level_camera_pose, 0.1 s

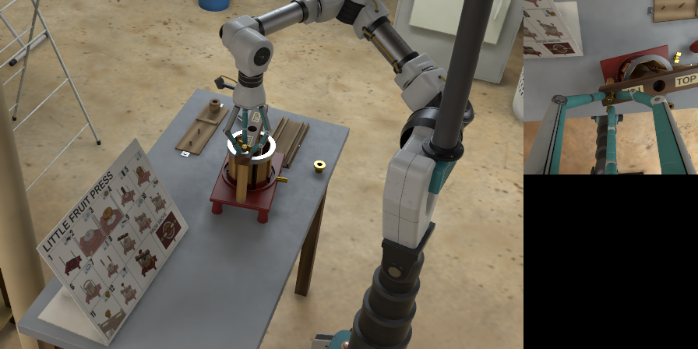R 37 1132 1398, 0 100 0, 81 0 58, 24, tips 0 -19 199, 17 9 199, -15 10 199. Base. Camera 1378, 5 66 75, 100 -7 0
R509783600500600500581500558024t500500500i500500500m500500500 B500500500

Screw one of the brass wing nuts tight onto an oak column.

R511783602500600500581500559052t500488500i511506500m484506500
